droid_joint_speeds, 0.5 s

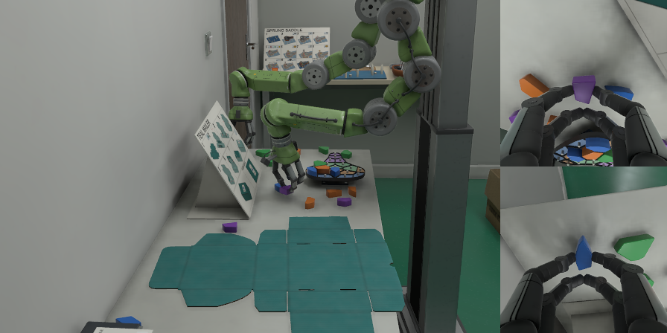R joints 22 16 33 41 155 114 -47, 561 -329 47, 4 22 -97, -98 20 0, 19, tips 18 -17 146, 18 18 146, -18 6 142, -18 -6 142. L joints -9 -25 53 70 140 135 -92, 380 107 47, -18 -14 -97, 61 -79 1, 23, tips 18 19 146, 18 -21 146, -18 -6 142, -18 6 142. Torso joints 763. Base. Camera 440 1956 769, 4 -94 -34, -100 -3 -3

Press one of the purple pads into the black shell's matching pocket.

[-0.01, 0.00, 0.23, -0.11, -0.23, 0.34, -0.72, 0.97, 0.000, 0.000, 0.000, 0.000, 0.000, 0.000, 0.000, 0.000, 0.000, 0.000, 0.000, 0.000, 0.00, -0.11, 0.27, -0.01, -0.21, 0.29, -0.19, 0.93, 0.000, 0.000, 0.000, 0.000, 0.000, 0.000, 0.000, 0.000, 0.000, 0.000, 0.000, 0.000, 0.000, 0.000, 0.000, 0.000]
